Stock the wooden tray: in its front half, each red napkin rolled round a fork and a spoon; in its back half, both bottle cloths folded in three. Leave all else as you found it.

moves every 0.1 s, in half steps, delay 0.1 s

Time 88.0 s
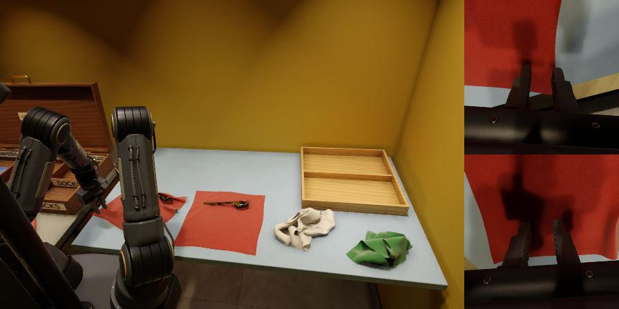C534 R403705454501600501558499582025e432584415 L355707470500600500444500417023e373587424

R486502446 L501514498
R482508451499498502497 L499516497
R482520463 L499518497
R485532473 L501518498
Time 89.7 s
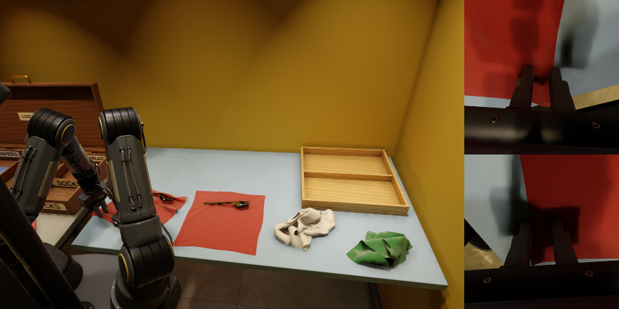C534 R397712441500600500555500583022e425585415 L355712470500600500444500417017e373589429

hold
hold
R501502498500500500496 L501502498500500500497
hold
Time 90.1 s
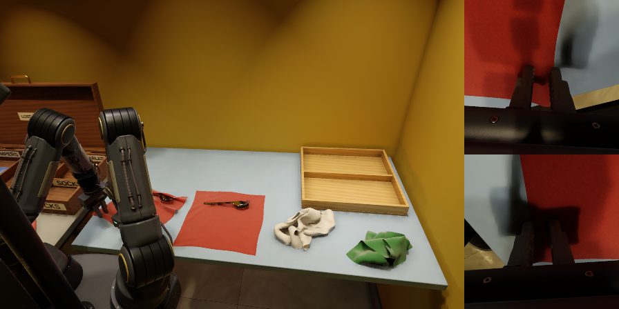C534 R397712441500600500555500583013e425585415 L355712470500600500444500417017e373589429

hold
hold
hold
hold
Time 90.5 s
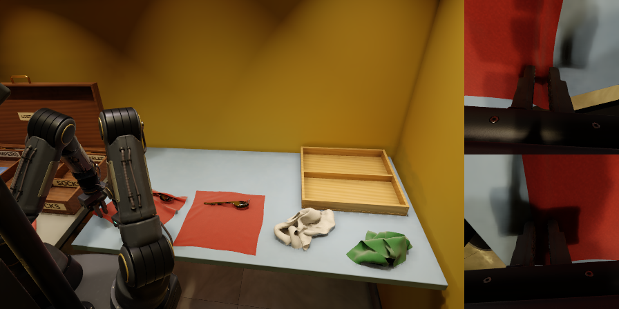C534 R397712441500600500555500583013e425585416 L355712470500600500444500417015e373589429

R501502498500500500497 L499502497500500500496
hold
hold
hold
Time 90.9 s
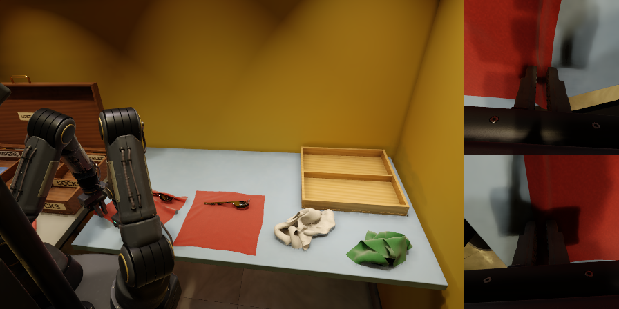C534 R397712441500600500555500583011e425585416 L355712470500600500444500417011e373589429

R503502499501502498497 L499504497500500500497
hold
R501502498500500500503 L501502498500500500503
hold
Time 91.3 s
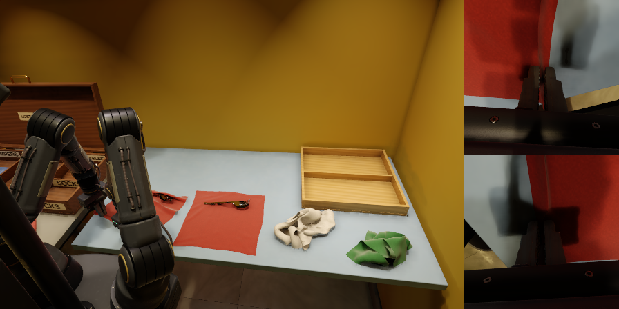C534 R397712441500600500556500583006e425585415 L355712470500600500445500417006e373589429

hold
R501502498500500500497 L499502497500500500497
R501502498500500500497 L499502497500500500497
hold
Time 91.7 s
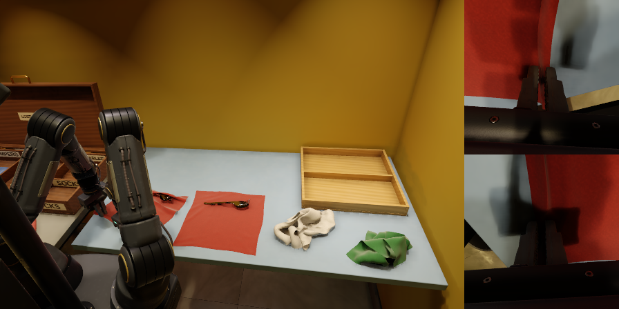C534 R397712441500600500556500583008e425585415 L355712470500600500445500417007e373589429

L501504498500500500505
hold
R503502499500500500505
R503502499498500499495 L499502497500502500495
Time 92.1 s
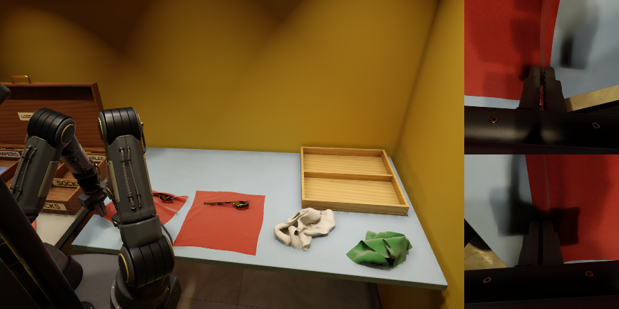C534 R397712441500600500556500583004e425585415 L355712470500600500445500417004e373589429

R501502498
L499502497500500500500
hold
hold
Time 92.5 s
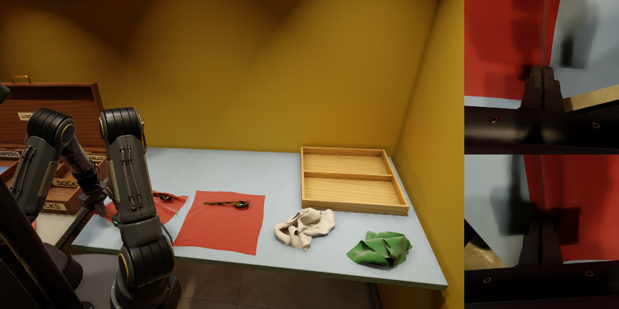C534 R397712441500600500556500583001e425585416 L355712470500600500444500417002e373589429

hold
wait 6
R503492499 L501492498
R504478501 L502480501
R504460506503500499500 L504462506
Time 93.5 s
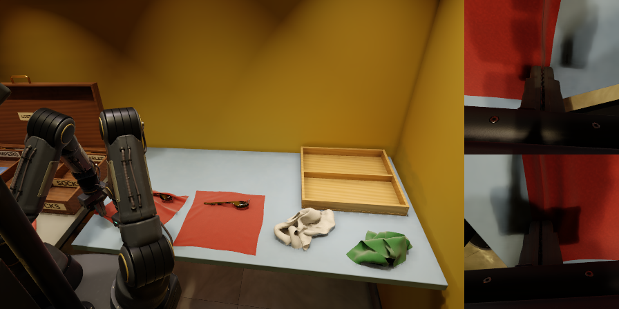C534 R397712441500600499556500583001e426585415 L355712470500600500444500417002e373589428

R507450509 L505450508
R510446512 L508446512502500501500
R513446518 L511448515503500499500
R516448521501500498500 L513450518e519496473
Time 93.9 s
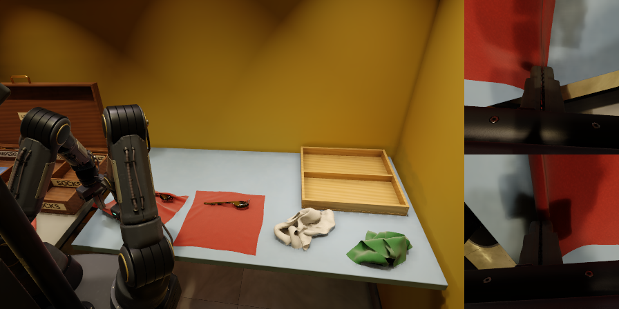C534 R399701444500600501556499583001e434580408 L357701472500600501444501417002e373585420

R517452523503500497500 L514452520
R520454527 L518454526503500499500
R521458529503500499500 L519458529
R522462532503500499500 L520460531503500499500
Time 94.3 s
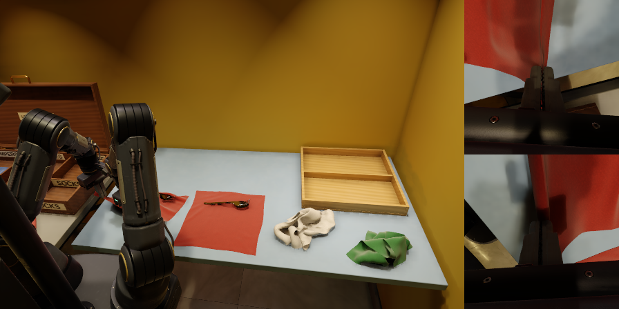C534 R403691449501600502556498583001e438578405 L360692477501600502444502417002e376585416

R523462534503500497500 L520462531503500497500
R525464537503500497500 L523464534503500497500
R525470537503500497500 L525470537505500498500
R528476540503500497500e501500503 L526474538
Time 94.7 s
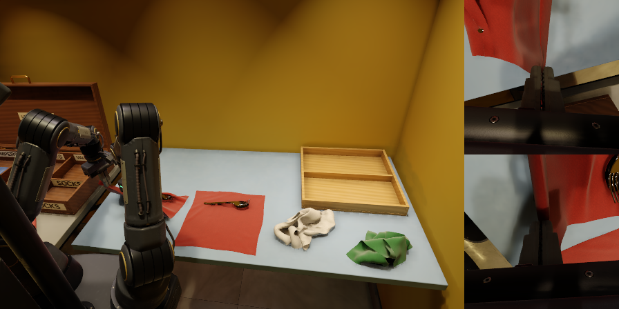C534 R408683456503600504555495583001e442577403 L365683484503600503444504417002e377585416

R529478543503500497500 L528478540503500497500
R529484543505500498500 L527484542503500497500
R530488545505500498500 L527486542505500498500
R531490544503500497500 L529488543505500498500
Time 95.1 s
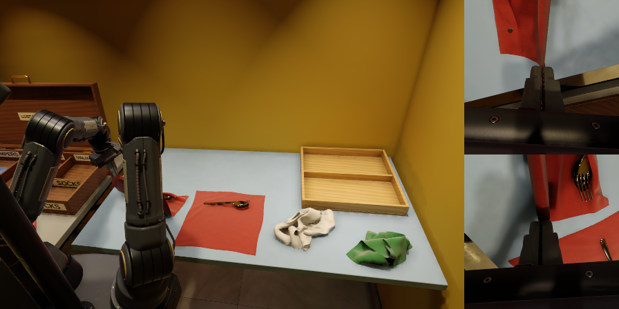C534 R414679466504600506555492583001e443577404 L371679493504600506444507417002e379587419

R531492544503500497500 L529492543505500498500
R530496545505500498500 L531496544503500497500
R530502545505500498500 L531502544503500497500
R530510545505500498500 L529510543505500498500
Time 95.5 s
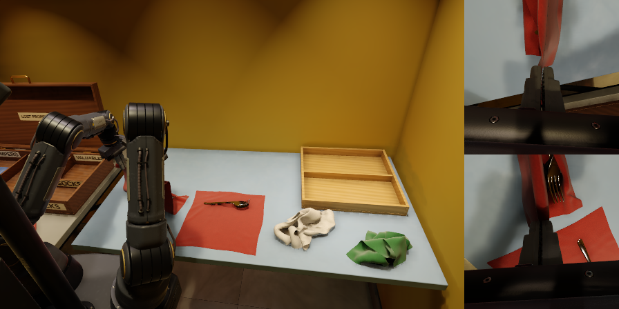C534 R421677476506599509555489583001e444580408 L378677503506599509445510417002e381591424

R529516543505500498500 L525518541505500498500
R529522541503500497500 L526522540505500498500
R528526540503500497500 L526526540503500497500
R528526540505500498500 L526526540503500497500
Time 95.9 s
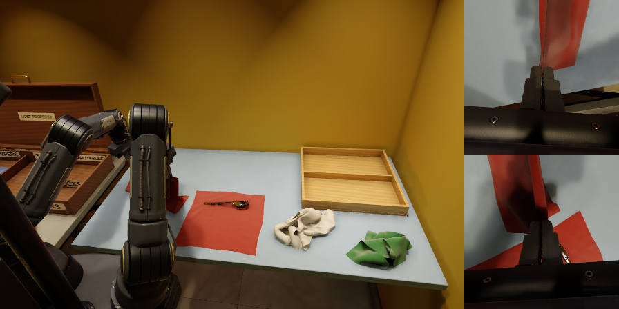C534 R428681486508599511555486582001e444583414 L384681512507599511445513418002e383598431

R528524540505500498500 L525526537505500498500
R526526540503500497500 L525528535505500498500
R525530537503500497500 L523530536505500498500
R522534534 L522534534503500497500
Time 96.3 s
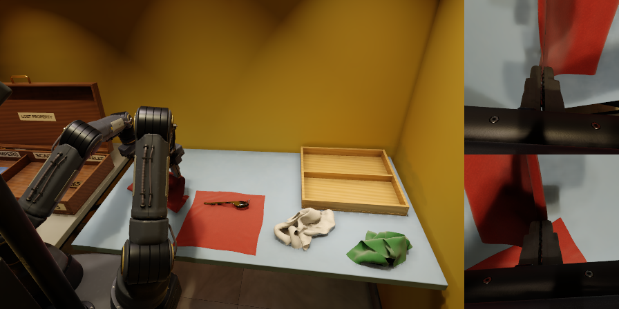C534 R434687495509599514555483582001e445589421 L390687521509599514445516418002e384605438

R520538531504500500500 L519536529503500497500
R517540528505502498500 L516540525
R517544523 L515544523503500499500
R516548521503500499500 L512548519503500497500
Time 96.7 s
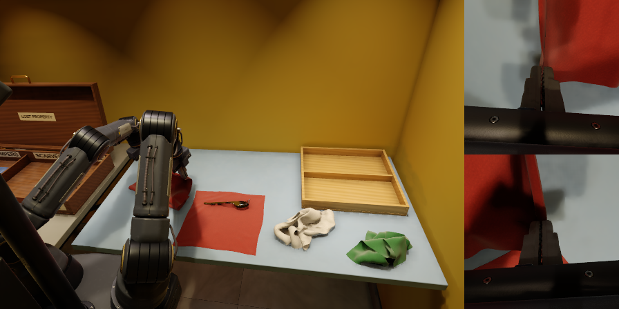C534 R439695502511598516555481581001e445595428 L394696528510598515445519419002e385614444

R513548516 L510546514
R508538512 L507538509
R504526506501500498500 L504526506
R502512501
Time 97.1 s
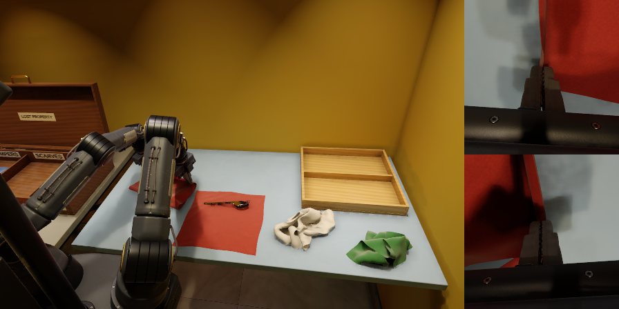C534 R441706507511598517555480581001e445601434 L397706532512598516445520419002e386621448

L499502497
L499498497502500501500
hold
hold
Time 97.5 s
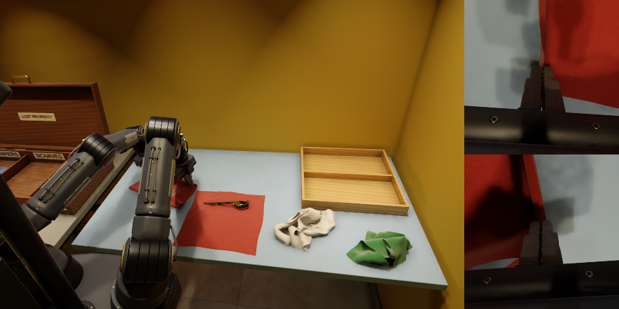C534 R442707507512598517555479581001e445602435 L397707532512598517445520419002e386622448

hold
hold
hold
L496498499
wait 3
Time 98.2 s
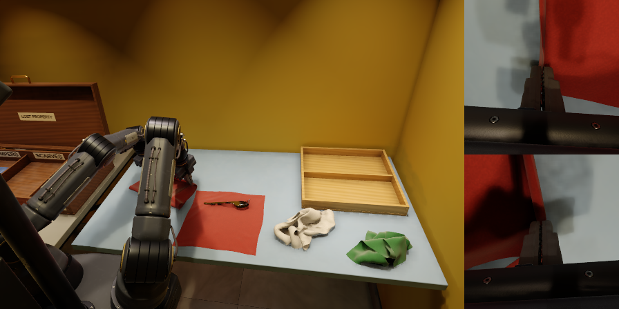C534 R442707507512598517555479581001e445602435 L397707532511598517445521419002e386622448

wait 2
R501504498 L498502499
R501508498 L498506499
R501510498 L499510497
R501506498 L499508497
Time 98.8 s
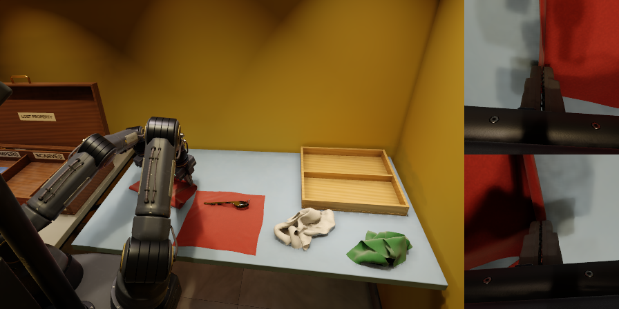C534 R442708507511598517555479581001e445603435 L397708532511598517445521419002e386623449

R501502498 L499504497
hold
hold
R498498499500500500520 L498498499500500500520
hold
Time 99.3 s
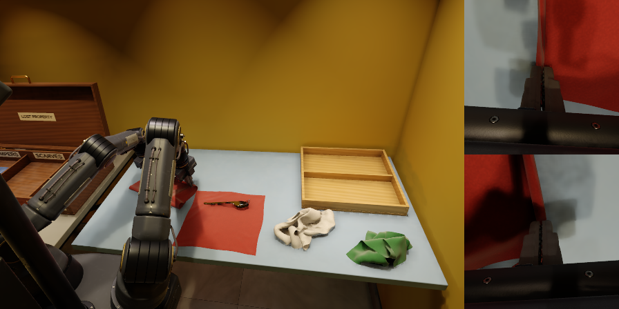C534 R442709507511598517555479581001e445604435 L397710532511598517445521419002e386623449

R501500498
hold
hold
L501498498
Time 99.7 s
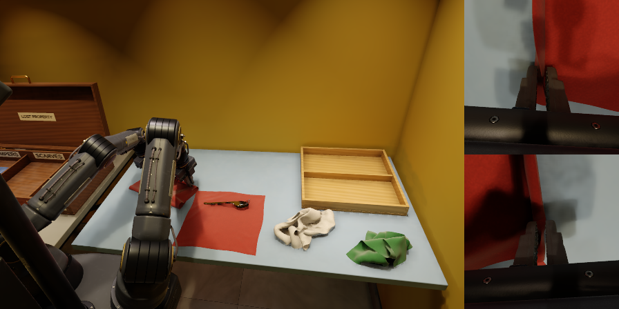C534 R442710507511598517555480581016e445604436 L397710532511598517445520419016e386623449

hold
hold
hold
R499486497499500502500 L499488497497500501500
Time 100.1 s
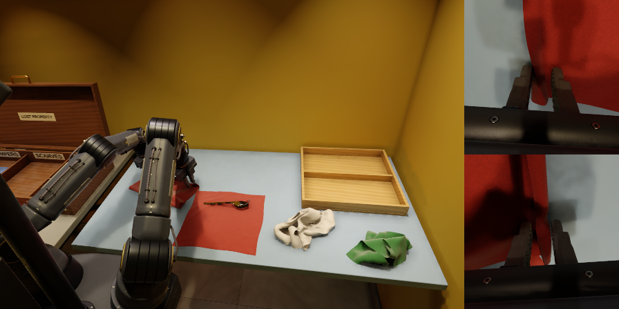C534 R442710507512598517555480581021e445604436 L397710532511598517445520419022e386623449

R497472497497500503508 L498474495495500502507
R493458491492500505500 L493458491492500505500
R485452484486498508518 L490452481488498508516
R475458476486498510500 L487456467486496510500
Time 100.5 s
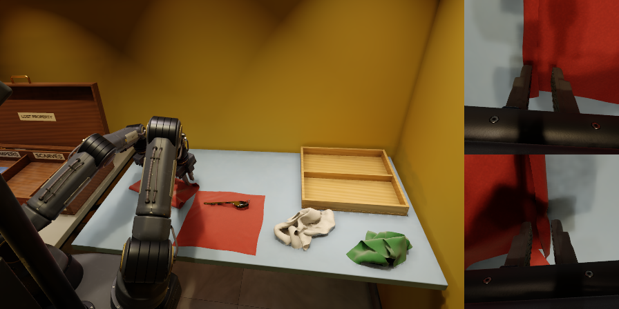C534 R441705506509599514555483582021e446602434 L396705531509599513445516418022e385622449

R465470468486496508528 L485468456486496508518
R456478462489494507500 L481476448489496507500
R454482463492494505511 L482484444492494505508e507464471
R454488463494494504500 L483488442494492504500e507464469
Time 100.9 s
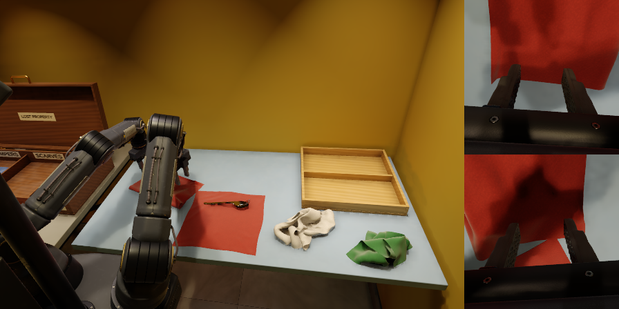C534 R433697499502600504553495585056e447598431 L393697521502600504447504415053e387615443

R452492463495492502510 L481492442495492502508
R452494463497492501500 L481494442497494503500
R454494463497494501504 L482494444497494501503
R464496470497496501500 L487496455497494501500
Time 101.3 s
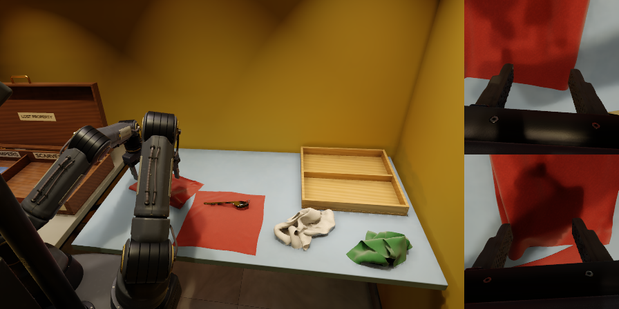C534 R424696493501600501548499587068e445595428 L389696511501600501451501413063e389609437

R474498479500496500500 L490498469
R486500491500498500500 L495500485
L498498495
R501498498 L499498497
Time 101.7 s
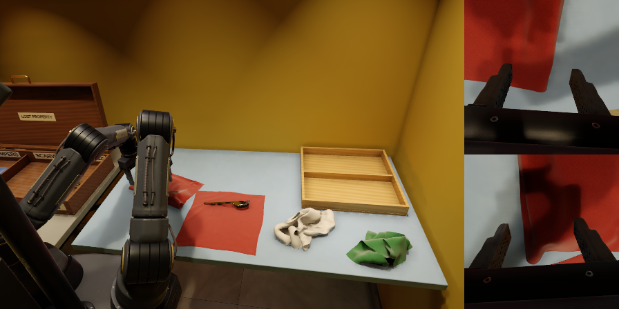C534 R418695488500600500546500589072e442594427 L387695504500600500454500411066e390605432

hold
hold
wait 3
R498506499 L501506498
R499516497 L501516498
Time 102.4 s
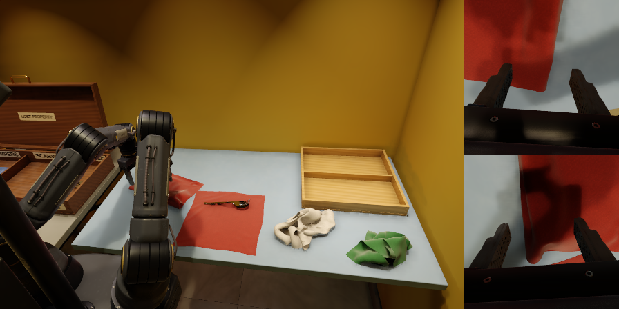C534 R418695488500600500546500589072e443594427 L387695504500600500454500411066e390605432

R499526497 L501526498
R499534497 L499532497500498500497
R499538497 L499538497
R499538497 L501540498
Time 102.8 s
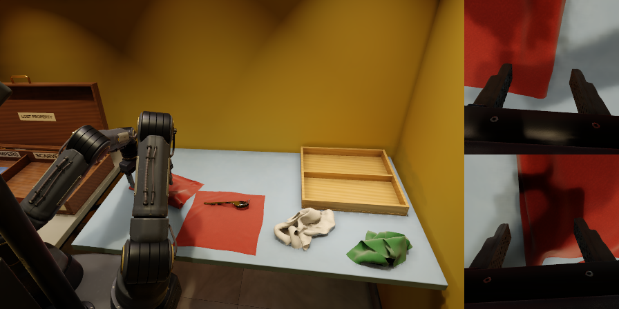C534 R418701488500600500546500589072e442596429 L387701504500600500454500411066e391607433

R500538496 L501538498
R500538496 L501536498
R499528497 L501528498
R499518497 L501518498
